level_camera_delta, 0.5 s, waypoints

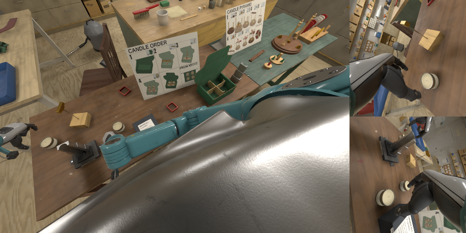R -235 533 155, 14 94 30, -90 0 43, 48, tips 15 4 125, 15 90 126, 6 44 74. L -659 526 164, -32 95 -3, 8 0 -100, 49, tips 15 -3 125, 15 -90 125, 6 -44 74. Base. Camera 649, 0 89 46, 100 0 0

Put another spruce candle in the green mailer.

R502569499500500500499t500500500i500500500m500500500 L499568500500500500501t500500500i500500500m499500500 B500500500
